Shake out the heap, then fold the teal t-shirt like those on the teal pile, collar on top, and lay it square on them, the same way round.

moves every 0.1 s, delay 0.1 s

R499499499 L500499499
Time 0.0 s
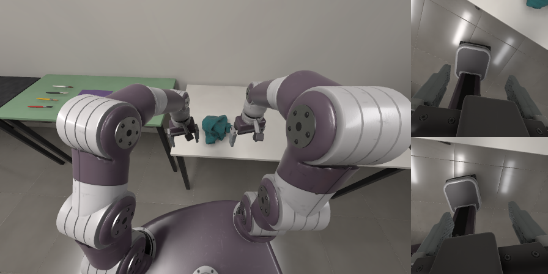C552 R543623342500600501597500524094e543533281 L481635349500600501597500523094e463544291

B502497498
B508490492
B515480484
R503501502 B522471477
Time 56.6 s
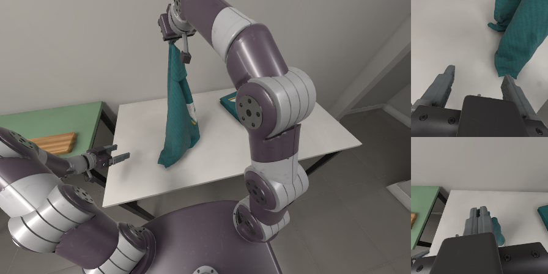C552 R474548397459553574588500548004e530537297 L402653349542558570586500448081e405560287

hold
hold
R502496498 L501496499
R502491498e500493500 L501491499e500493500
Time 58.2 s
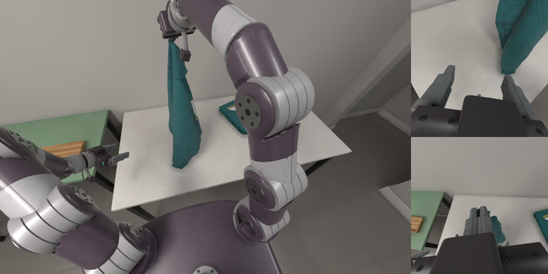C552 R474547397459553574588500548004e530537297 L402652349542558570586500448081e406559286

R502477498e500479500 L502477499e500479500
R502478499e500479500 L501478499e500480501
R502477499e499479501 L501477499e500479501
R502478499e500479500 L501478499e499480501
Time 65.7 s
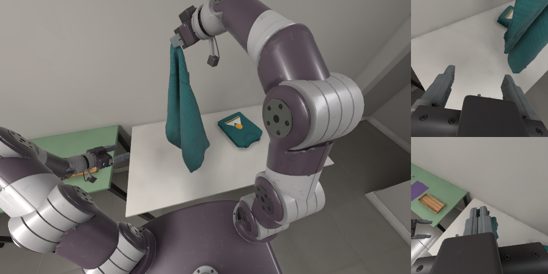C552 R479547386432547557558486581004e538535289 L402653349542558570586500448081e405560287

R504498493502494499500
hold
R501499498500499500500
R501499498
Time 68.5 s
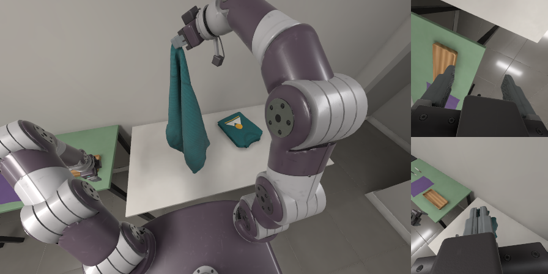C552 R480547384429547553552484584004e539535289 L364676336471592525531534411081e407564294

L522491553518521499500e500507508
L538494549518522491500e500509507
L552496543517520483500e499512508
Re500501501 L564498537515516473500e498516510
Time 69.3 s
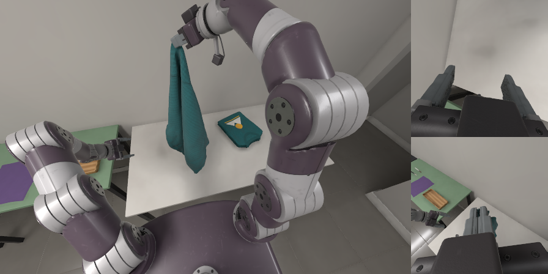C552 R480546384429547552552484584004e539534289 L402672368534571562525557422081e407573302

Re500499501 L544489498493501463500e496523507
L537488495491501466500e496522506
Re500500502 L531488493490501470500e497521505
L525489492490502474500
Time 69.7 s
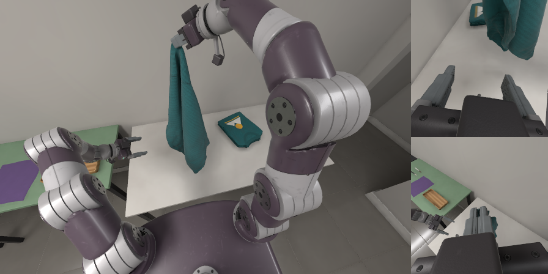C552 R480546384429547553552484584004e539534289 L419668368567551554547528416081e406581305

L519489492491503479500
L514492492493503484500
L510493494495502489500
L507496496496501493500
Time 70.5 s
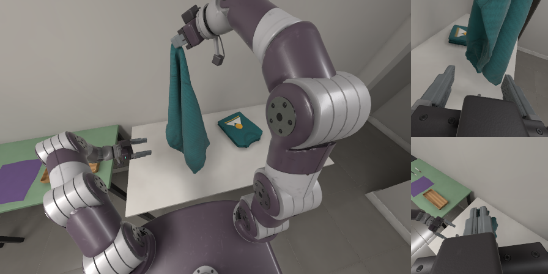C552 R480546384429547552552484584004e539534289 L427664364582534545548500412081e404588307

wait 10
L502500499
L508501500501500499500
L515502502501500499496
L524504504501501498500
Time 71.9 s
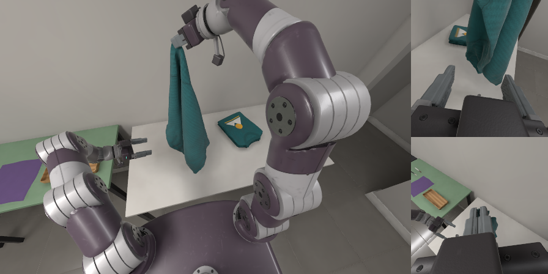C552 R480546384429547552552484584004e539534289 L428665365583534545548500412081e405589307

L530506506501501498496
L533507506502501497500
L533507506502501497497
L533507507502500498500
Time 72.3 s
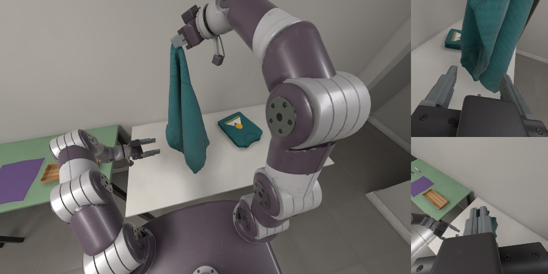C552 R480546384429547553552484584004e539534289 L440667367584530545547500412073e410591312

L532507508501500499496
L531507510
L529508512
L523506511
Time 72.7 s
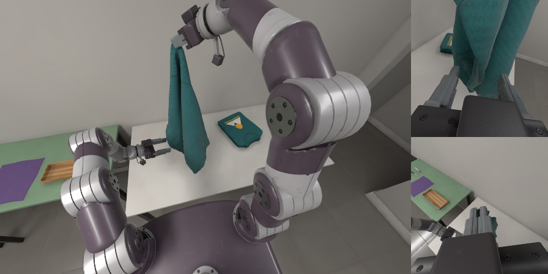C552 R480546384429547553552484584004e539534289 L452670371585528545546500411066e418594317

L516504508
L508502503
L503500500
hold
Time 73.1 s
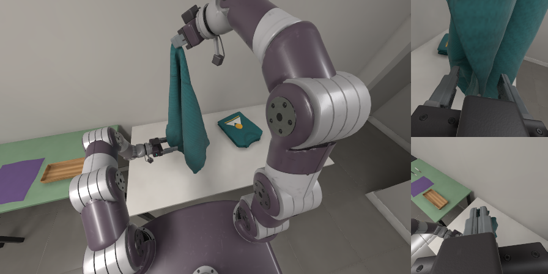C552 R480546384429547552552484584004e539534288 L460673375585528545546500411066e422596319

hold
L500499499500500500469
hold
hold
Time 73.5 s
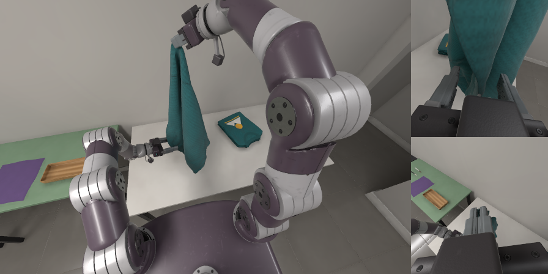C552 R480546384429547552552484584004e539534289 L460673375585528545546500411051e423596320

hold
L501499498500500500475
hold
hold
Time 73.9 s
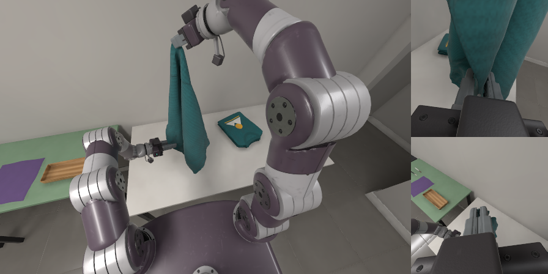C552 R480546384429547552552484584004e539534288 L460673375585528545546500411010e423596319

hold
L500499499500500500495
L500499499500500500495
hold
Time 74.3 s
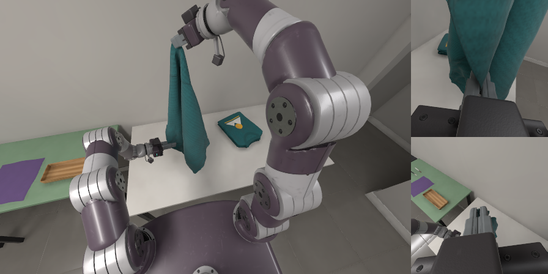C552 R480546384429547552552484584004e539534288 L460673375585528545546500411007e423596320

hold
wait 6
R504504505501502499500 L499497504503499502500
R507510512501505497500 L497494511505498505500
R511516520501508495500 L495491518507496508500
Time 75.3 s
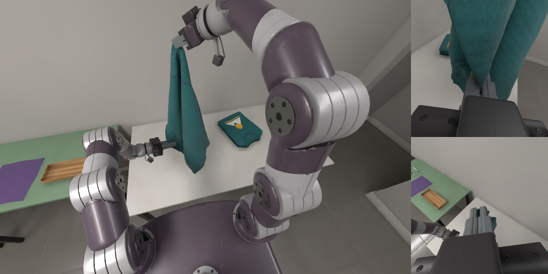C552 R480548386431548554553483583004e539534289 L460673377584528546547503412007e423596320

R513519525501510494500 L492490523508494510500
R515521526502511494500 L491488524509494511500
R515520525503511494500 L491486524509494511500
R516519524503510493500 L491484523508494511500
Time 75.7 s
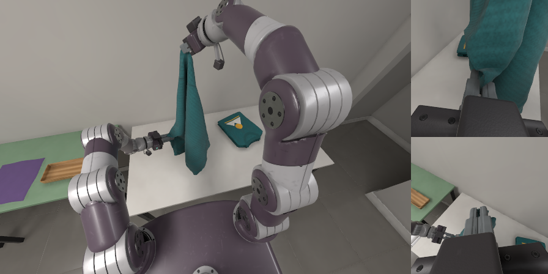C552 R485556396443552564563477575004e538535293 L456668386576534556552520417007e425592319

R515517523503509493500 L490484521508494511500
R514515523504509494500 L490483521508493511500
R514515523505508494500 L490483521507493511500
R513514521506507494500 L490482519507494510500
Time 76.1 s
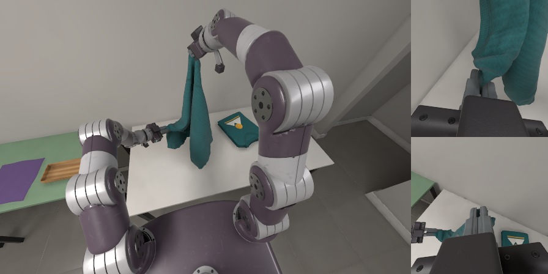C552 R491563407456553572569468565004e536537298 L452662396565538566555537425007e427586318

R512514520506507495500 L490481518507494510500
R511512519506506495500 L490480517506494510500
R510511518506505495500 L490479516506494510500
R508510517507504495500 L490478516506494509500
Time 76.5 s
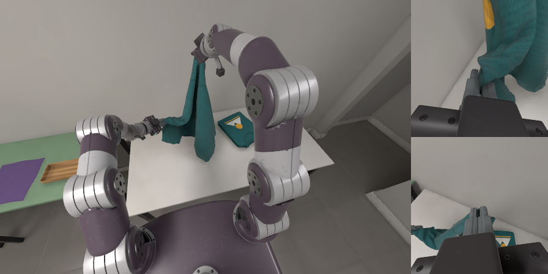C552 R496569416466550580571458556004e535539302 L448654404553540575554552434007e430580317

R507509516507504495500 L490479514505494509500
R505509515507503496500 L490478513505494509500
R503508515507502496500 L490478512505494509500
R502508514507501496500 L491477511505494509500
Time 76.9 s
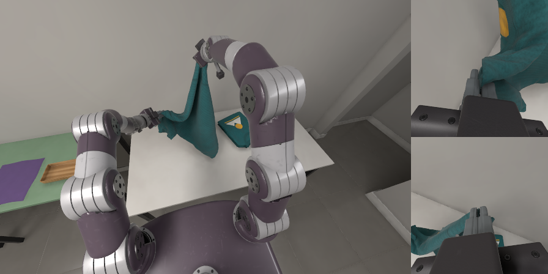C552 R498574424473544586571449549004e533541307 L443645411541540582552564442007e433575315

R500507512507500496500 L491477510504494508500
R499508511507499497500 L491477508503494508500
R497508510507498497500 L491476507503494508500
R496508509507497497500 L492477506503494508500
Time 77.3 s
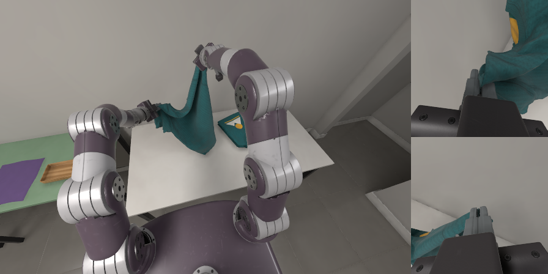C552 R497578430475537589568441544004e532544311 L439636415529540587548572450007e435570312

R494509508506496497500 L493477505503494507500
R492509508506496498500 L493476504502494507500
R490509506506495498500 L493477503502494507500
R489510504505494499500 L493477502502495506500
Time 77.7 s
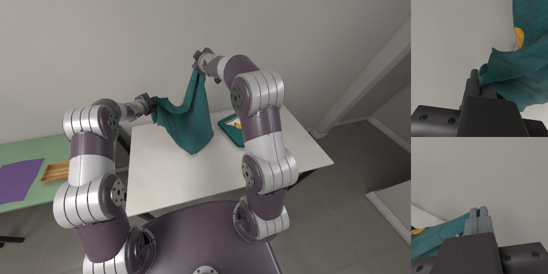C552 R494582434471530591563435542004e530547316 L436627418517540590544579457007e438565310

R488512502505493499500 L494477501501495506500
R486512501504492499500 L495477500500495506500
R484514499504492499519 L496477498500495506500
R485514498503492499500 L496479497500495505500
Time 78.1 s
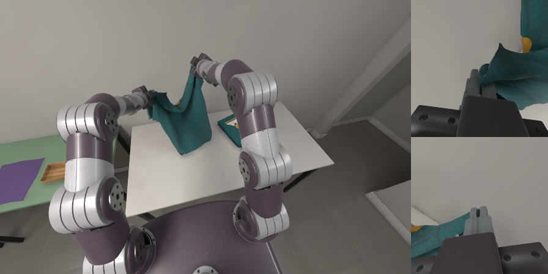C552 R488587436462526589558431544005e529550320 L433618419507540591540583460007e440561306

R485516497503491499528 L497479496500495504500
R486517496502491500500 L497479496500496504500
R489518495501491500523 L498479495499496504500
R491518494500490500500 L498479494499496504500
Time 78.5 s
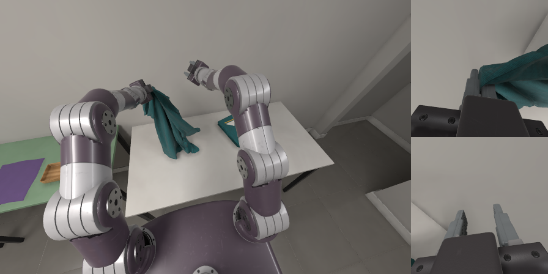C552 R482595435452523585551429548061e528554324 L432609418499541591537585462007e443557303

R493520494500490501510 L499479493499496504500
R495521493499491501500 L501480492499497504500
R497522492499491501500 L502480492498497503500
R499522491498491501500 L502482491498498502500
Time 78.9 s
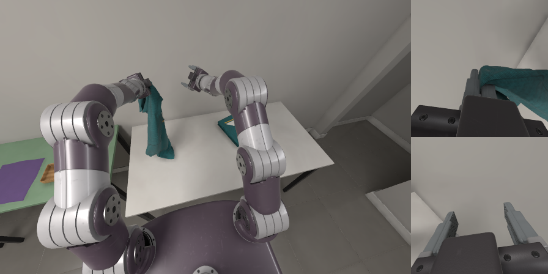C552 R479603433440523577544430556080e529557328 L432601415492542590534586463007e445553298

R501523491497491501500 L502483490498498502500
R503524489496491501500 L503483490497498502500
R505524488495491501500 L504483489497498502500
R507525487494491501500 L506484487497499502500
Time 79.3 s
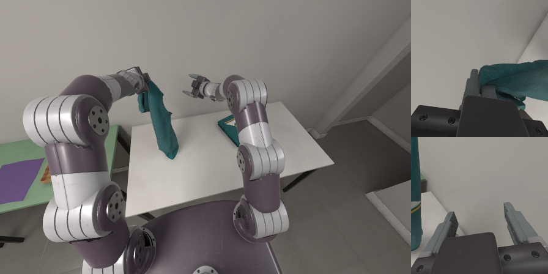C552 R480614429431526567538433564080e531561332 L432594412487546588533586460007e447547295

R508525486494491501500 L506485487496500501500
R510526484493492502500 L507485487496500501500
R512526483492492502500 L509486486496500501500
R513525482492492502500 L509486485497500500500
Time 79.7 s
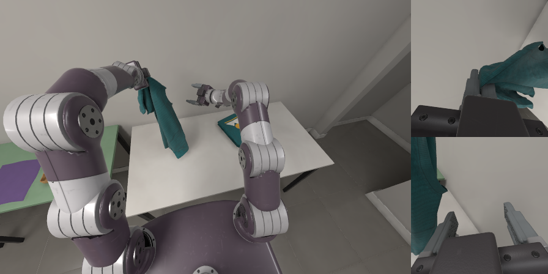C552 R483625424422530555530441575080e535566336 L435588407486550585531584456007e448543290

R515525481492492502500 L509486485496501500500
R516525479491492502500 L510486485496502500500
R517524478490492502500 L511486484496502500500
R518523477489492503500 L511487483496502499500
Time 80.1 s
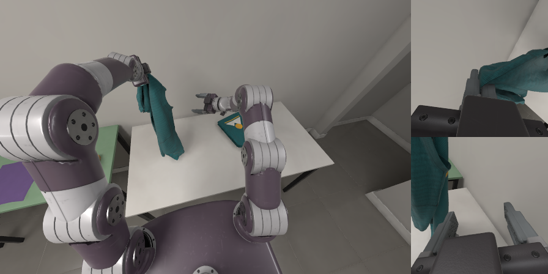C552 R490636416416534542523452585080e540570339 L439582401487555583531582451007e449540285

R520522475488493503500 L512487483496503499500
R521522473488493503500 L513487483496503499500
R521521472487493503500 L513487482496504499500
R521520471487493503500 L514488482496504499500
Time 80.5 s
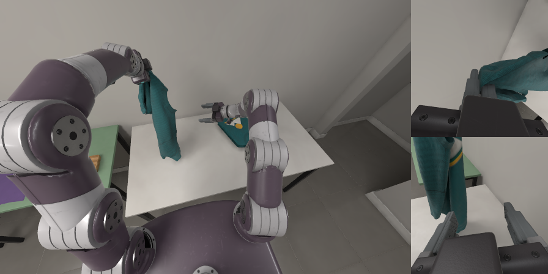C552 R498646406411536527515468594080e547575342 L444577395491559580530578445007e451537280

R522518469486493503500 L515488481496505499500
R522517468486493503500 L515488480496505499500
R522515468486493504500 L515488480496505499500
R518511473488495503500 L513490484496505499500
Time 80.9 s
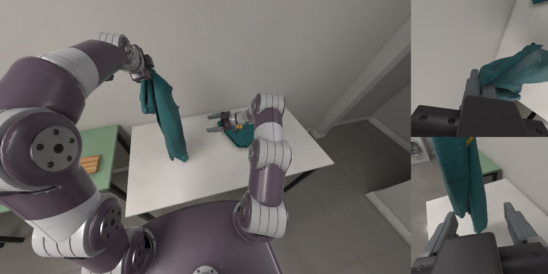C552 R508654393407536510507489599080e554580344 L450573387497564577526575439007e451535274

R513507480491496502500 L510492488497504499500
R506503489 L504495493
L500498496500501499500
R499499498
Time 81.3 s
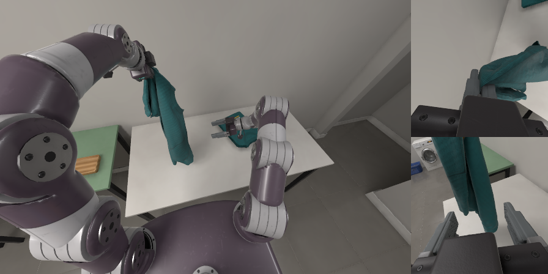C552 R513657387406534502502500600080e558583344 L454570384501567575524572435007e451534271

hold
R499499498500500500500
hold
L499499498
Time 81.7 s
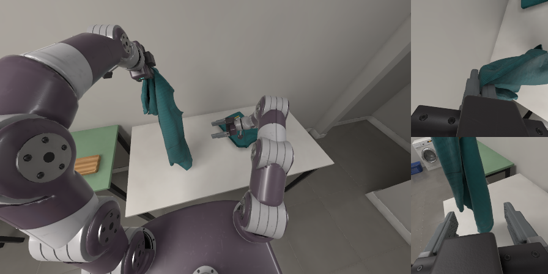C552 R513658387406534502502500600080e559583344 L454571383502566575524572435007e452534271

R498498498 L498499498
hold
hold
hold
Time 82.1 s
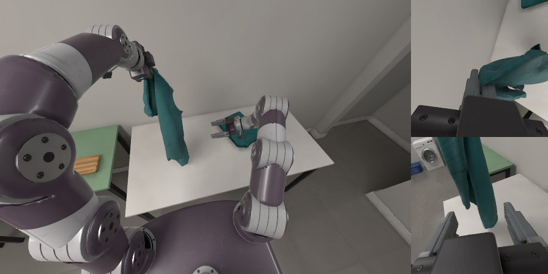C552 R512657386406534502502500600080e558583344 L454571383502566575524572435007e451534271

hold
hold
hold
hold
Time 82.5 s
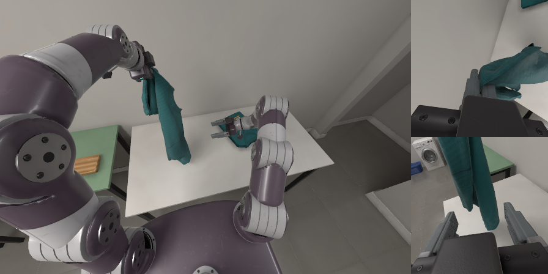C552 R512657386406534502502500600080e558583344 L454571383502566575524572435007e451534271

hold
hold
hold
hold
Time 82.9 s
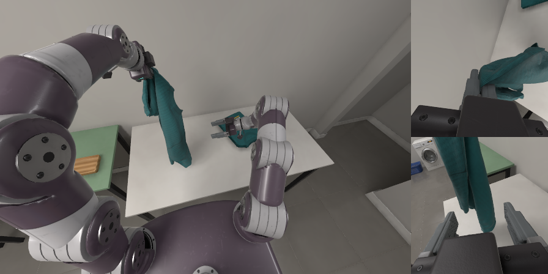C552 R512657386406534502502500600080e558583344 L454571383502566575524572435007e451534271

hold
hold
hold
hold
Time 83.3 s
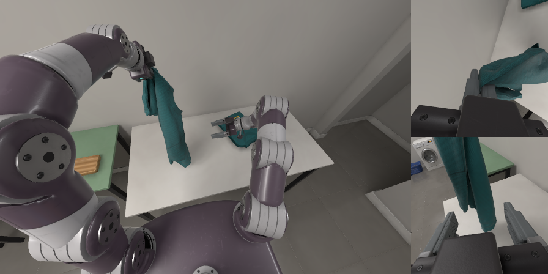C552 R512657386406534502502500600080e558583344 L454571383502566575524572435007e451534271

hold
hold
hold
hold
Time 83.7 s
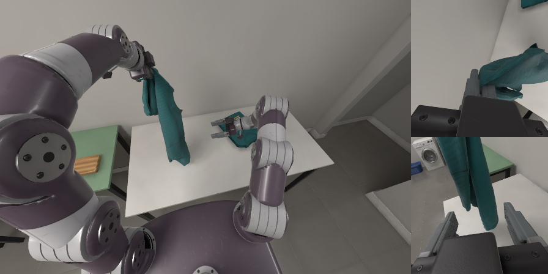C552 R512657386406534502502500600080e558583344 L454571383502566575524572435007e451534271

hold
hold
hold
hold
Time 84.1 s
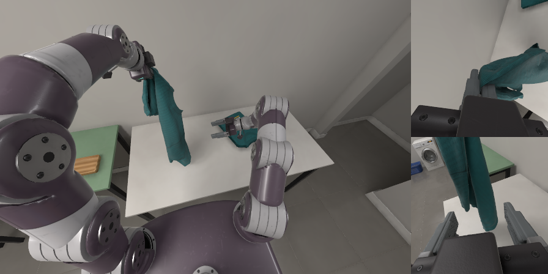C552 R512657386406534502502500600080e558583344 L454571383502566575524572435007e451534271

hold
hold
hold
hold
hold
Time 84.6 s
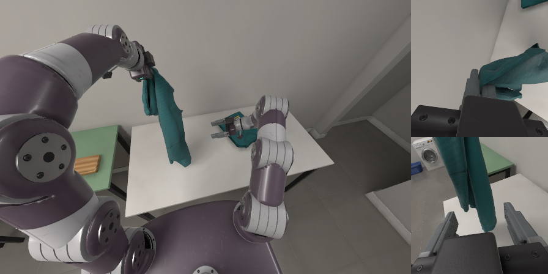C552 R512657386406534502502500600080e558583344 L454571383502566575524572435007e451534271

hold
hold
hold
hold
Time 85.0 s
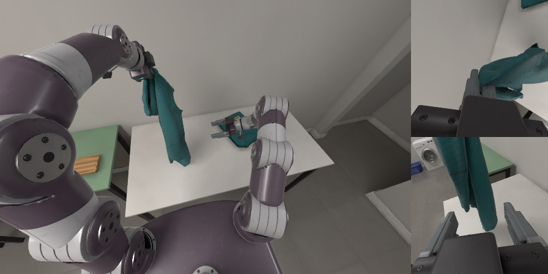C552 R512657386406534502502500600080e558583344 L454571383502566575524572435007e451534271

hold
hold
hold
hold
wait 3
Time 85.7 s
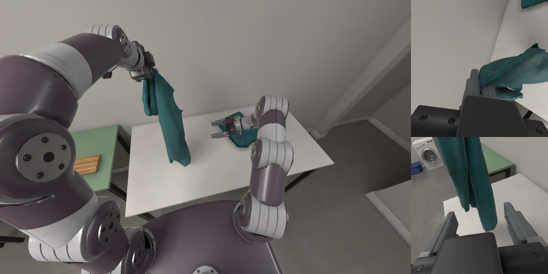C552 R512657386406534502502500600080e558583344 L454571383502566575524572435007e451534271

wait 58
R493496500500497500497
R486492502500495501500
R478489503500492501496
R472487503500489501491
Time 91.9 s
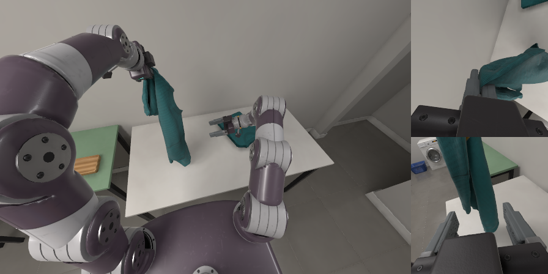C552 R509655387406533497497500600073e556583345 L454571383502566575524572435007e451534271

R468487501500487501500
R467488500500487502494
R467491497499487502500
R467493494499486502494
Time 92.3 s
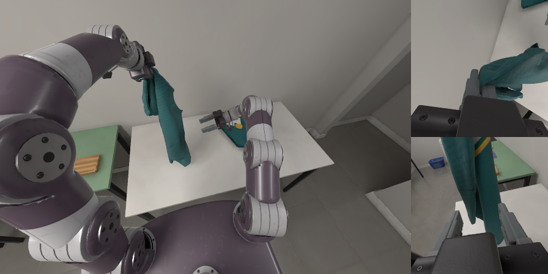C552 R496651388407532480479500598062e548587348 L454571383502566575524572435007e452534270

R467495492500486502500
R468497490500487502500
R468500488500491502500
R468502487500495502497
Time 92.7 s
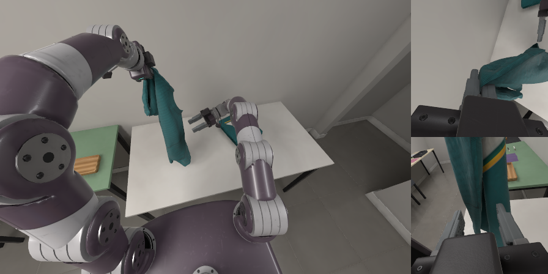C552 R482649385413530461460500591056e538594350 L454571383502566575524572435007e452534270

R470505484499496501500
R473507483499497501500
R479507485500498501500
R486505489
